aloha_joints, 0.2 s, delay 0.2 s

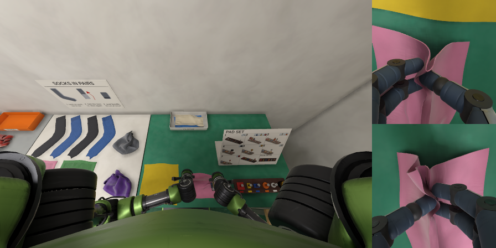R joints -46 -49 126 -36 -53 -117, 198 -175 868, 0 0 -100, -100 3 0, 0, tips 0 -6 141, 12 6 144, -12 5 144. L joints -74 -22 114 -38 -81 -103, 212 -6 867, -1 0 -100, 100 0 -1, 0, tips 0 -7 140, 12 -20 145, -12 -16 145. Torso joints 738. Base. Head 0 58. Camera 99 -1 1730, 53 0 -85, 0 -100 0
[-1.300, -0.392, 1.990, -0.670, -1.416, -1.801, 0.00, 0.000, -0.007, 0.140, 0.012, -0.020, 0.145, -0.012, -0.016, 0.145, -0.796, -0.851, 2.196, -0.628, -0.930, -2.044, 0.00, 0.000, -0.006, 0.141, 0.012, 0.006, 0.144, -0.012, 0.005, 0.144, 0.738, 0.000, 0.000, 0.000, 0.001, 1.013]

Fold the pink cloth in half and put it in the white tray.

[-1.189, -0.426, 2.199, -0.653, -1.482, -1.995, 0.00, 0.000, -0.020, 0.132, 0.012, -0.008, 0.141, -0.012, 0.000, 0.139, -0.789, -0.806, 2.376, -0.561, -1.105, -2.191, 0.00, 0.000, 0.006, 0.134, 0.012, -0.006, 0.138, -0.012, -0.008, 0.137, 0.738, 0.000, 0.000, 0.000, 0.001, 1.013]
